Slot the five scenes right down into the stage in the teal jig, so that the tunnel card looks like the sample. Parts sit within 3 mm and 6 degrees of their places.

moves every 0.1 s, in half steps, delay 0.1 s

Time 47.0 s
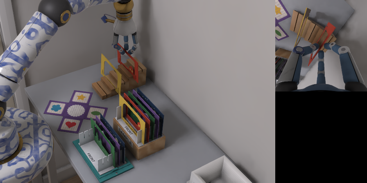C541 R496738591505600502587494550015t500485647i515509647m487507647e443661526

Rt500505500i496498500m505497499
Rt500505500i496498500m506497499
Rt500500499i496497500m501499499
Ri495497500
Ri495497499
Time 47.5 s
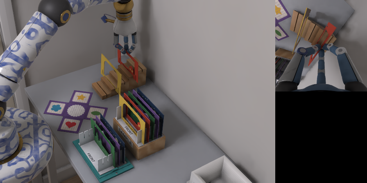C541 R496738591505600502587494550005t500490647i510506647m493506647e443661526

Ri499499499m501499499
Rt500506498i496497497m506496497
Rt500510496i492494494m511493494
Rt500512494i488492492m514492491
Ri488492492m512492492
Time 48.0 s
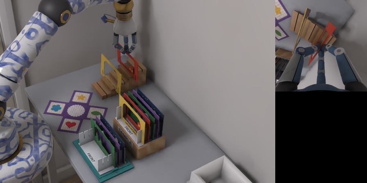C541 R496738591505600502587494550001t500490646i507504646m494504646e443661526

hold
hold
R500476500
R499450497
R498420492
